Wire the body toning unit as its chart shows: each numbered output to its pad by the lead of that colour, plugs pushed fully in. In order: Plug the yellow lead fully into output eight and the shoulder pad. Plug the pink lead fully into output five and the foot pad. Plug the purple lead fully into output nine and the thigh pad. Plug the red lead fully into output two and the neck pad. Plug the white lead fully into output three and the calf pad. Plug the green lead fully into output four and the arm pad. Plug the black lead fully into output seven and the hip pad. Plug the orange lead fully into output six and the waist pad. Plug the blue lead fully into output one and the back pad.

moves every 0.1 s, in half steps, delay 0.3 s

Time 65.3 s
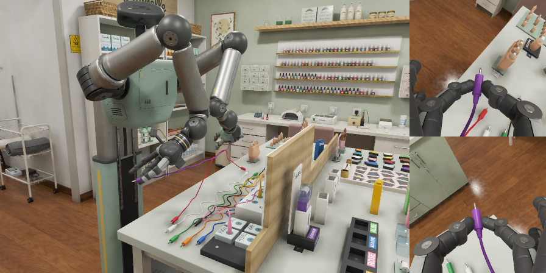C513 R455581451434555449454524585005t500488644i523577645m500511646r477578645e477474467 L533580580516556581597476498005t500512644i523421645m500490646r477422645e529474553

hold
L497500501
hold
hold
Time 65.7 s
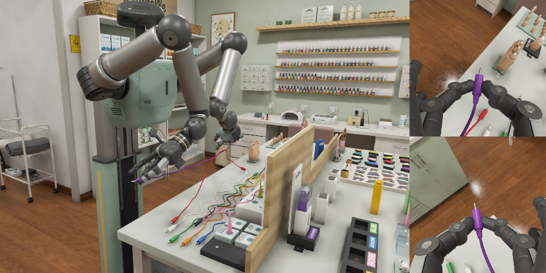C513 R455581451434555449454524585005t500488644i523577645m500511646r477578645e477474467 L533581580516556581597476498005t500512644i523422645m500490646r477422645e529474553

R498478499e493476510 L500478500e486480498
R502452496e483454518 L504454502e474456504
R502430495e468436521 L505430502e467438515
R502416495e461428528 L508416502e456430519
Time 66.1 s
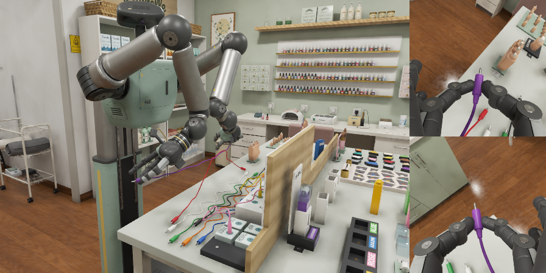C513 R455579451434555449454524585005t500488644i523577645m500511646r477578645e476472468 L533579579516556581597476498005t500512644i523422645m500490646r477422645e528472553

R502424496e463438527 L506424501e459440517
R500446496e474460519 L504444500
R502470496 L504468500
hold
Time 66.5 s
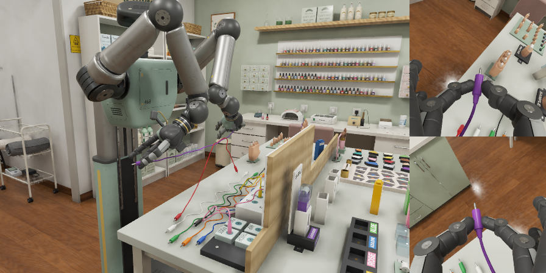C513 R456565450435556449454525585005t500488644i523577645m500511646r477578645e470460472 L535565579516556581597476498005t500512644i523422645m500490646r477422645e522460556

L502500501503500499500
hold
hold
hold
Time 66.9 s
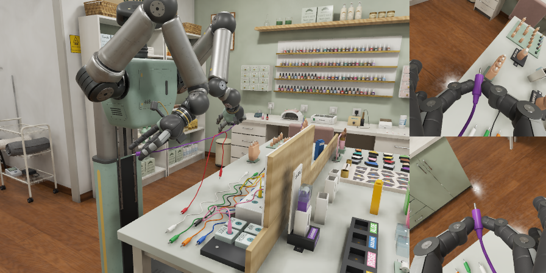C513 R457559449434555449454524585005t500488644i523577645m500511646r477578645e467455474 L536560579516556581597476498005t500512644i523422645m500490646r477422645e518455558

hold
hold
hold
hold
